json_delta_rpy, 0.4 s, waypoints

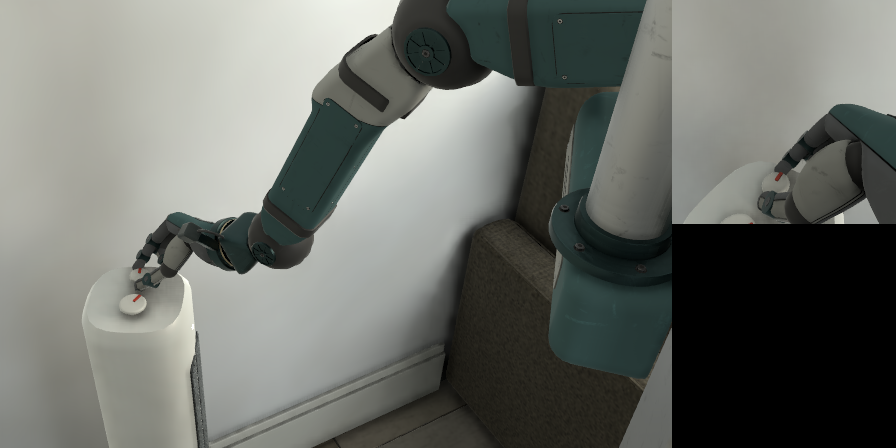R 211 679 757, -37 63 -68, 86 51 0, 9, tips 16 30 124, 15 65 125, 6 44 67. Camera -508 258 1531, 75 17 -64, 26 -97 4

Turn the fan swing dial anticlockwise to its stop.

{"arm": {"position": {"x": -0.5, "y": 1.9, "z": 0.0}, "rotation": {"roll": -7.1, "pitch": -4.3, "yaw": 4.7}, "grip": 0.00, "thumb": {"thumb_x": 0.4, "thumb_y": 15.1, "thumb_z": -4.7}, "index": {"index_x": 2.5, "index_y": -14.5, "index_z": -4.7}, "middle": {"middle_x": 0.0, "middle_y": 0.0, "middle_z": -3.2}}}
